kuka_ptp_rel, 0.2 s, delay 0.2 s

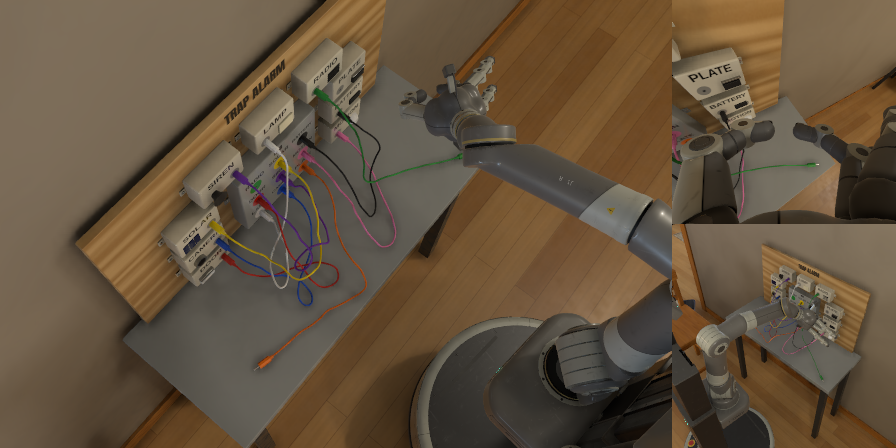R joints -52 -11 -49 113 134 -43 -18, 638 -128 305, 71 -38 -59, -44 -90 4, 22, tips 0 -24 158, 30 125 157, 0 21 160, -30 124 157. Torso joints 502. Base. Camera 234 574 1490, 26 -28 -92, -70 -71 3

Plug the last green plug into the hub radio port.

PTP_REL {A1 2.07, A2 6.57, A3 0.56, A4 1.67, A5 -0.96, A6 -3.62, A7 13.61}
GRIP(21.5)
